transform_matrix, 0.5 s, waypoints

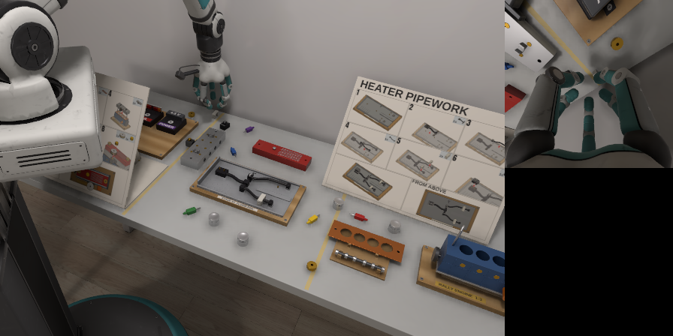R 486 427 79, 7 7 -100, 71 70 10, 36, tips 0 -26 147, 25 -8 146, 15 21 146, -15 21 147, -25 -8 147. Base. Camera 208 -659 733, 28 72 -64, 95 -32 6
matrix: -0.704 0.706 0.070 0.486 0.710 0.701 0.068 0.427 -0.001 0.098 -0.995 0.079; gripper: 0.036; thumb: 0.000 -0.026 0.147; index: 0.025 -0.008 0.146; middle: 0.015 0.021 0.146; ring: -0.015 0.021 0.147; little: -0.025 -0.008 0.147
base: 0.000 0.000 0.000

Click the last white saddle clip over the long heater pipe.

matrix: -0.779 0.622 0.074 0.485 0.627 0.776 0.070 0.443 -0.014 0.101 -0.995 0.073; gripper: 0.037; thumb: 0.000 -0.027 0.147; ring: -0.015 0.022 0.146; little: -0.025 -0.008 0.146
